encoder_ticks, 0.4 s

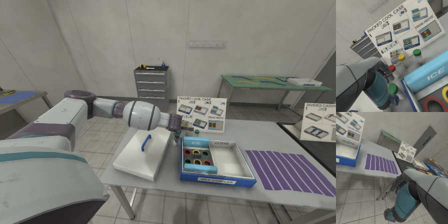R joints 85 102 -82 139 55 -52 51, 460 -424 232, 1 0 -100, 100 0 1, 60, tips 22 18 153, 30 98 155, 6 98 155. L joints 88 67 -94 118 35 -76 96, 638 368 101, 0 1 -100, -84 -55 -1, 49, tips 21 -23 153, 30 -93 155, 5 -93 154. Torso joints 526. Base. Head 39 34. Camera 150 56 700, 65 52 -56, 63 -78 0
3020,3203,1113,3630,2670,1462,2628,60,22,18,153,30,98,155,6,98,155,3048,2811,978,3386,2447,1183,3141,49,21,-23,153,30,-93,155,5,-93,154,526,0,0,2048,2490,2432

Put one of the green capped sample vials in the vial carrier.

3020,3203,1113,3630,2670,1462,2628,60,22,18,153,30,99,155,6,99,154,3041,2809,976,3383,2438,1187,3147,48,21,-25,153,30,-91,154,5,-91,154,525,0,0,2048,2490,2432
